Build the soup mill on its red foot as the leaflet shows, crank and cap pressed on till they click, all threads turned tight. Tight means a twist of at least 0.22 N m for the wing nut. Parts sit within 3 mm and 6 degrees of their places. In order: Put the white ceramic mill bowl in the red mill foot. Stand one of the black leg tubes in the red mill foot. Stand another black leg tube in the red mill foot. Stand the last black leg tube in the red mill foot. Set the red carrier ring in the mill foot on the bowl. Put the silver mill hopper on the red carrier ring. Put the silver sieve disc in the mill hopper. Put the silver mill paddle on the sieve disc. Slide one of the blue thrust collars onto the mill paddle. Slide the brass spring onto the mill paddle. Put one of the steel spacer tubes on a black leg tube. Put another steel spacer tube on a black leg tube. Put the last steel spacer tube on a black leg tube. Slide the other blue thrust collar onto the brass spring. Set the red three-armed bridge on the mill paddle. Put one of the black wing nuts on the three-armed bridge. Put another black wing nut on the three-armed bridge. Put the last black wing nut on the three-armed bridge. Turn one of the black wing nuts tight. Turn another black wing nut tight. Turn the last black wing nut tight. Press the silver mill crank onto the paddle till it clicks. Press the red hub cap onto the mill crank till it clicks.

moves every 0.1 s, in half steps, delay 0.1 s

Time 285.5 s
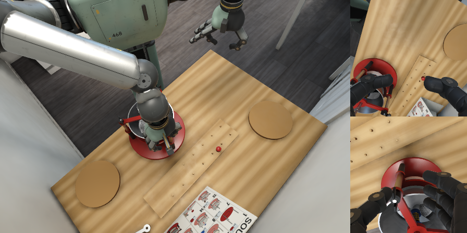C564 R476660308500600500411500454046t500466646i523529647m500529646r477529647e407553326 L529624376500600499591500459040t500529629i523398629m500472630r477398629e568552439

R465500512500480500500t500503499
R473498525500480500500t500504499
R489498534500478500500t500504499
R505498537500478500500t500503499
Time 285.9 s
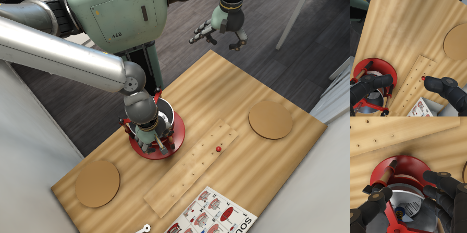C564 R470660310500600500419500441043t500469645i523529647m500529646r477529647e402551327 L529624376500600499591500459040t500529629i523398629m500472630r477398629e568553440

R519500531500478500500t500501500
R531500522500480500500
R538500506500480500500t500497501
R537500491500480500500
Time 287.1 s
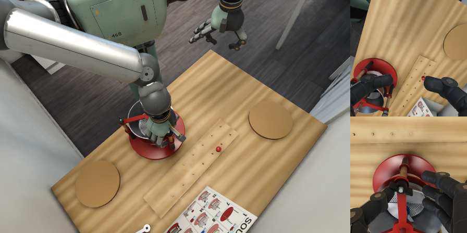C564 R479660315500600500429500430035t500472645i523525647m500525646r477525647e411552329 L529624376500600499591500459040t500529629i523398629m500472630r477398629e568552439

R504500499498540499500t500503499i500499500m500499500r500499500
R503500499499540497500t500506498i500499499m500499499r500499499
R501498498501538498500t500509497i500498499m500499499r500498499
R501498498500538500500t500511496i500495498m500496498r500495498
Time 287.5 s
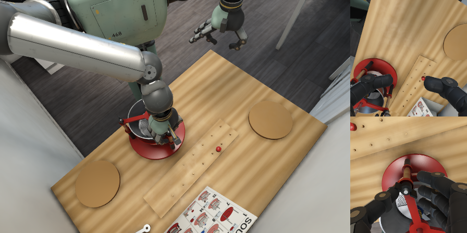C564 R480660316500600500413500451025t500478644i523520646m500521646r477520646e411554327 L529624376500600499591500459040t500529629i523398629m500472630r477398629e568552439

R503498499498540499500m500496499
R503498499498542499500t500511496i500495499m500495499r500495499
R501498498498546499500
R499496497500566500500e501510492
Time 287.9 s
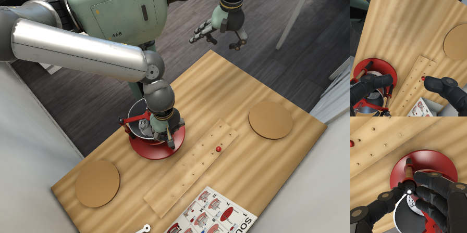C564 R481661317500600500402500479018t500483643i523515645m500519645r477515645e411557325 L529624376500600499591500459040t500529629i523398629m500472630r477398629e568552439

R497496497500590500500t500508497i500498500m500495499r500498500
R496496499498602499500m500494499
R496496499498600499500t500508497
R494496498501586498500i500499500m500493499r500499500
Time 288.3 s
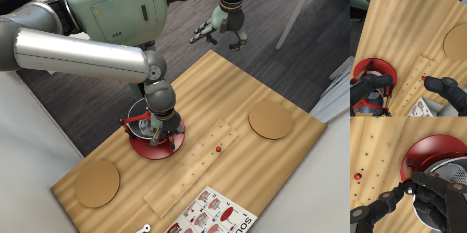C564 R481660316500600500411500546019t500484643i523513645m500520646r477513645e411561322 L529624376500600499591500459040t500529629i523398629m500472630r477398629e568552439

R494498500501564498500t500509497i500499500
R496498501500542500500r500499500e501506498
R496498501500528500500
R497498501498522499500
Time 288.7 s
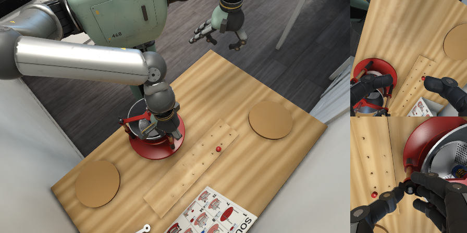C564 R481660316500600500430500572018t500484643i523512645m500520646r477512645e410563321 L529624376500600499591500459040t500529629i523398629m500472630r477398629e568552439

R497498501500500500500
Rt500509497i500499500m500491498r500499500
hold
hold
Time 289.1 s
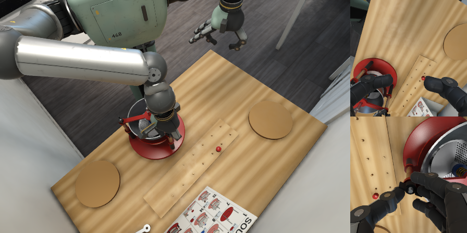C564 R481660316499600500431499573017t500486643i523511645m500520647r477511645e410563321 L529624376500600499591500459040t500529629i523398629m500472630r477398629e568552440

hold
R497496503t500509497i500498500m500490498r500499500
R497478503t500506497i500501500m500492498r500501500
R496460507t500497500i500508501m500499499r500508501
R491452520498496499500t500486501i500516502m500507499r500516502
R486458538500490500500t500481503i500516502m500511500r500516502
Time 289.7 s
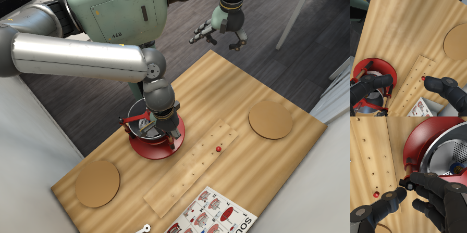C564 R481655317500600500431500573013t500487642i523515645m500518646r477515645e408559323 L529624376500600499591500459040t500529629i523398629m500472630r477398629e568552440

R481462559500484500500
R475464574500478500500i500506500m500505500
R470472587500474500500e479472514
R469484593502472501500e483478514
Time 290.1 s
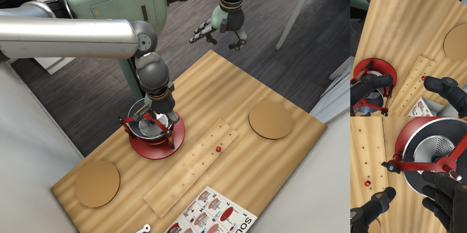C564 R477647330500600499422500562040t500471645i523528647m500528646r477528647e404553326 L529624376500600499591500459040t500529629i523398629m500472630r477398629e568552440

R470498593502472501500
R470512593500472500500
R472522590500472500500
R474524582502474501500
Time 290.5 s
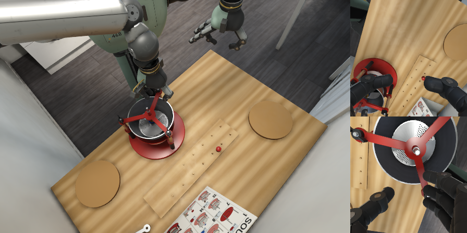C564 R471647348500600499412501547042t500470645i523529646m500529646r477528647e403551327 L529624376500600499591500459040t500529629i523398629m500472630r477398629e568553440

R479518565502480501500
R484512545502488501500
R490506526501492498500e505496504
hold
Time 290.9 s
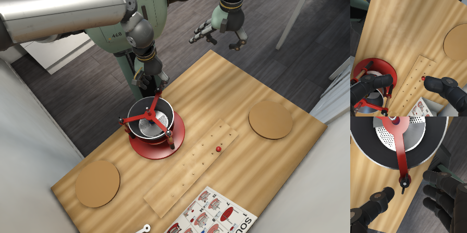C564 R467652363500600500405500532042t500470645i523529646m500529646r477529647e406552327 L529624376500600499591500459040t500529629i523398629m500472630r477398629e568552439

R497498501500500500500
hold
R493500502
R481504509
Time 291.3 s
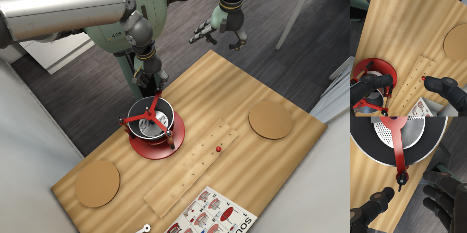C564 R467652363500600499405500531042t500470645i523529646m500529646r477529647e406551328 L529624376500600499591500459040t500529629i523398629m500472630r477398629e568552439

R465508516502500501500
R460514519
R465518518
R480524510
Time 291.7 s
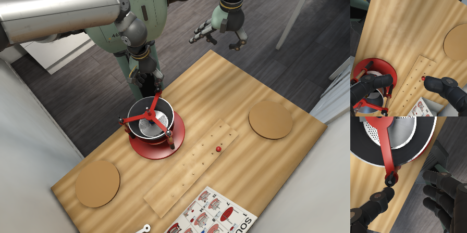C564 R461654366500600500405500531042t500470645i523529646m500529646r477529647e404552326 L529624376500600499591500459040t500529629i523398629m500472630r477398629e568552439

R494526506
R509518511500496500500
R520506515500492500500
R528500505500490500500
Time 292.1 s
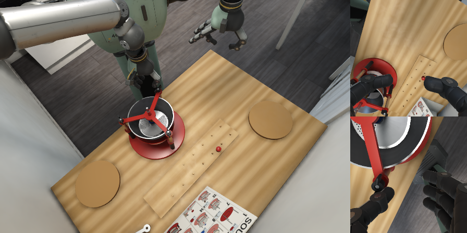C564 R460659368500600500405500530042t500470645i523529646m500529646r477529647e407555325 L529624376500600499591500459040t500529629i523398629m500472630r477398629e568552439

R530498491500490500500
R524498476501490498500
R513500464501490498500
R498500460500490500500t500497500
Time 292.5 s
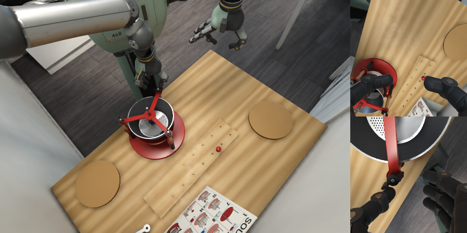C564 R466659365500600501402500522040t500471645i523529646m500529646r477529647e410556325 L529624376500600499591500459040t500529629i523398629m500472630r477398629e568552439

R485500462498490499500
R471498472498490499500t500497500e466494495
R461498485500490500500t500499500e463494497
R460498502500490500500
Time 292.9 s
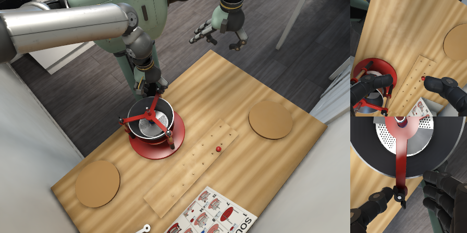C564 R464659358500600500401500515044t500467645i523529646m500529646r477529647e405556324 L529624376500600499591500459040t500529629i523398629m500472630r477398629e568552439

R462500513500490500500t500502500
R473500525500490500500t500504500
R487500536500490500500t500505500
R502500539500490500500t500506499
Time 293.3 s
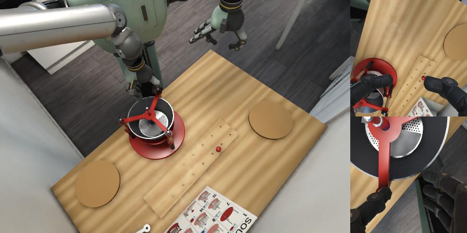C564 R457659360500600500400500508046t500465645i523529646m500529646r477529647e400555324 L529624376500600499591500459040t500529629i523398629m500472630r477398629e568552439

R516500535500490500500
R531498522500490500500
R537500508500490500500
R535500490500488500500t500498501
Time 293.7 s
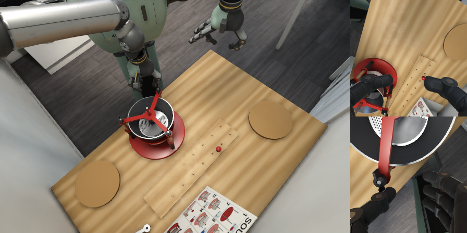C564 R460659366500600500400500500038t500473644i523529646m500529646r477529647e406554325 L528624376500600499591499459040t500529629i523398629m500472630r477398629e568552439

R527500475500488500500t500496501
R515500465500490500500t500495501
R502500461500492500500t500494501
R484498464500492500500t500495501e470496495
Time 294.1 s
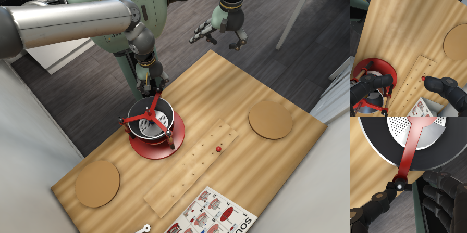C564 R467659361500600501400500491040t500471645i523529646m500529646r477529647e408555325 L529624376500600499591500459040t500529629i523398629m500472630r477398629e568552439

R470498469498490499500
R461500484498490499500
R461500498500490500500
R464500514500490500500t500503500
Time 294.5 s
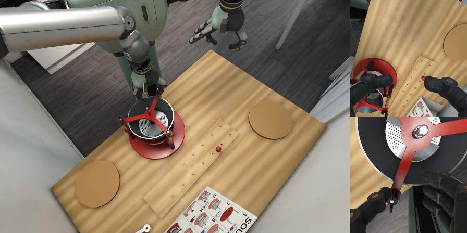C564 R461659356500600500401500483046t500465646i523529646m500529646r477529647e400555324 L529624376500600499591500459040t500529629i523398629m500472630r477398629e568552439

R473500527500490500500t500505500
R487498536500490500500t500506499
R502498539500490500500
R516500535500488500500
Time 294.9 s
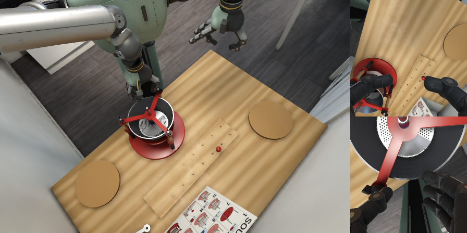C564 R457659359500600500403500478043t500468645i523529646m500529646r477529647e400554324 L529624375500600499591500459040t500529629i523398629m500472630r477398629e568553439

R530500524500488500500
R537500508500490500500
R536500492500490500500t500497501
R528500477500490500500t500496501e510500501
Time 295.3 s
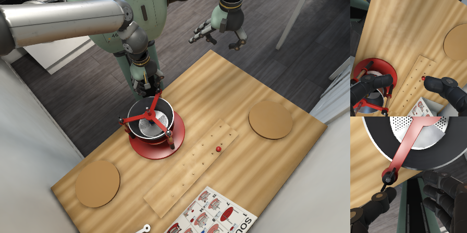C564 R464659364500600500405500469038t500473644i523529646m500529646r477529647e409554326 L529624376500600499591500459040t500529629i523398629m500472630r477398629e568552439

R517500466500490500500t500495501e496500499
R502498461501490498500t500495501e483500495
R487498460500492500500e473500492
R472500470500492500500
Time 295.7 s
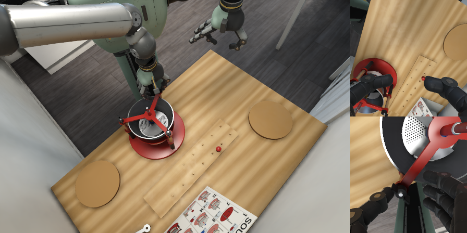C564 R467659358500600500407500462043t500468645i523529646m500529646r477529647e407554326 L529624376500600499591500459040t500529629i523398629m500472630r477398629e568552439

R464500482500490500500
R463498499498490499500t500502499
R464500514498490499500t500504499
R473500527500490500500t500505499
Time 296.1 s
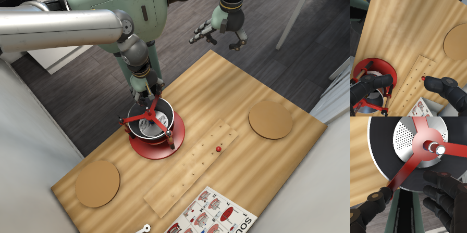C564 R461659353500600500410500456047t500465646i523529646m500529646r477529647e400554324 L529624376500600499591500459040t500529629i523398629m500472630r477398629e568552439

R484500537500490500500t500505499
R502498539500488500500
R516500535500488500500
R529500522500490500500
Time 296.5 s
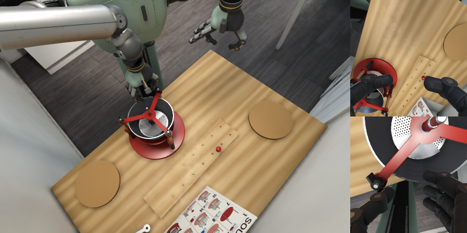C564 R459659360500600500415500448039t500472644i523529646m500529646r477529647e403553326 L528624376500600499591500459040t500529629i523398629m500472630r477398629e568553439

R537500508500490500500t500498501
R538500493500490500500t500497501
R532500479500490500500t500495501
R519498466500490500500t500495501e500498500
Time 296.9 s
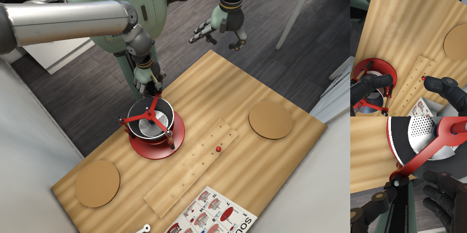C564 R465660362500600500418500442039t500473644i523529646m500529646r477529647e408553327 L529624376500600499591500459040t500529629i523398629m500472630r477398629e568552439

R504498459500490500500t500496501e486498498
R487498462500492500500e475500494
R474500471501492498500e469500492
R466500483499490497500t500502500e466498494
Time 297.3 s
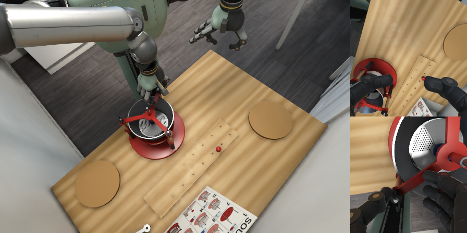C564 R467660353499600500423500436046t500466646i523529646m500529646r477529647e404553326 L529624376500600499591500459040t500529629i523398629m500472630r477398629e568552439

R463500497498490499500t500503500
R464500514499490502500t500505499
R470500528501490503500
R484500537500488500500t500505499
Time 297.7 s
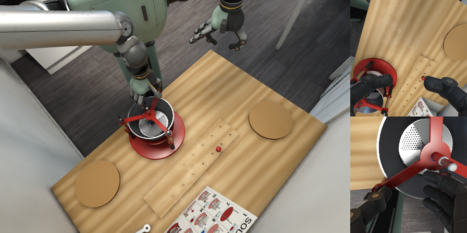C564 R461660352500600500428500431045t500466646i523529646m500529646r477529647e400553325 L529624376500600499591500459040t500529629i523398629m500472630r477398629e568552439

R500498540500488500500
R517498533500490500500
R530500524500490500500t500498500
R536500507500490500500
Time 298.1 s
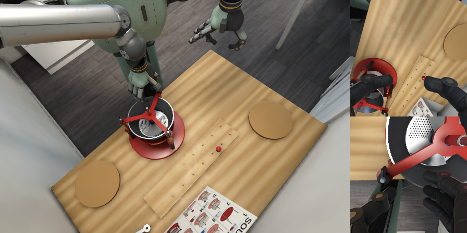C564 R461660359500600500433500426038t500473644i523529646m500529646r477529647e403552327 L528624376500600499591500459040t500529629i523398629m500472630r477398629e568553439

R533500494500490500500t500495501
R521500492t500494501
Rt500494501
hold
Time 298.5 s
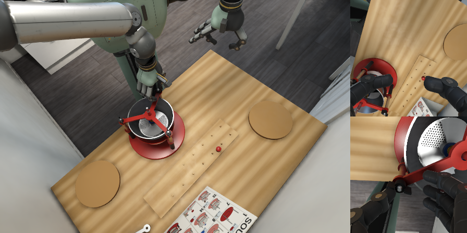C564 R467660360499600500439499421040t500471645i523529646m500529646r477529647e409552328 L529624376500600499591500459040t500529629i523398629m500472630r477398629e568552439

hold
R501498498501514498500t500501500i500499500m500499500r500498500
R502498501501528498500t500505500i500495500m500495500r500494500
R504498501499536497500t500509500i500492500m500492500r500491500
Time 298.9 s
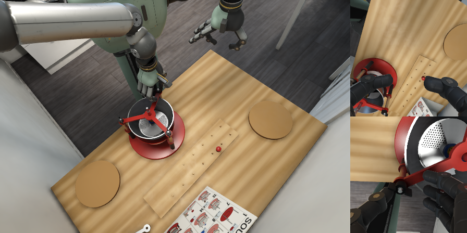C564 R467660360499600500436500423043t500468645i523529646m500529646r477528647e409553328 L529624376500600499591500459040t500529629i523398629m500472630r477398629e568552439

R504498501499538497500t500512500i500489500m500489500r500489500
R504498501500538500500t500499500i500495500m500495500r500495500e504500501
R502498501500538500500t500497500i500495500m500495500r500495500
R502500501498540499500t500503499i500500499m500500499r500499500
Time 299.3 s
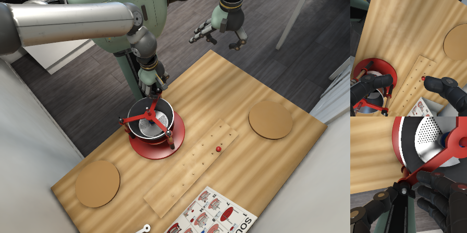C564 R468660361500600500418500442027t500475645i523520646m500520646r477518647e410553327 L529624376500600499591500459040t500529629i523398629m500472630r477398629e568553439

R502500501498540499500t500509498i500498499m500498499r500497499
R501500503500540500500t500515496i500497499m500497499r500496498
R499500502500544500500t500516495i500495499m500495499r500495498
R497498501500566500500
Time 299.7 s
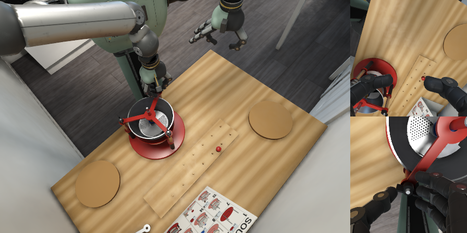C564 R470660361500600500406500467026t500475645i523518646m500519646r477515646e411554327 L529624376500600499591500459040t500529629i523398629m500472630r477398629e568552439

R494498500500590500500t500513496i500497499m500494498r500497499e500510494
R494498500500600500500m500493498
R494498500498600499500i500498500r500498500
R493498502498586499500
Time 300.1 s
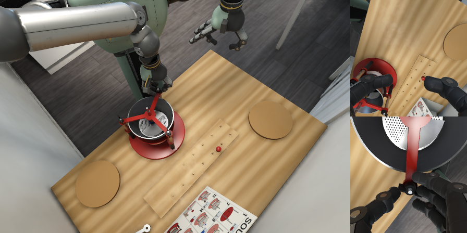C564 R470660361500600500406500533023t500479644i523514645m500520646r477511644e412558325 L529624376500600499591500459040t500529629i523398629m500472630r477398629e568552439

R493498502500568500500i500499500
R495498503500558500500e498506493
R495498503500554500500
R497498503500488500500
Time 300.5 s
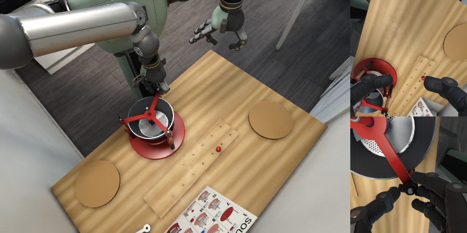C564 R470660361500600500429500570024t500479644i523512645m500520646r477510645e412559324 L529624376500600499591500459040t500529629i523398629m500472630r477398629e568552439

hold
Rt500512496i500499500m500491498r500499500
Ri500498500
Rt500509497
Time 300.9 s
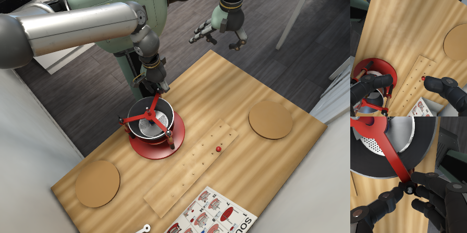C564 R470660362500600500425500566017t500484643i523512645m500518646r477510645e412559324 L529624376500600499591500459040t500529629i523398629m500472630r477398629e568552439

R496494501t500508497i500499500
R496478501t500502499i500505501m500497499r500505501
R496460501t500492501i500513502m500505500r500514502
R496450501t500485502i500517502m500511500r500518502
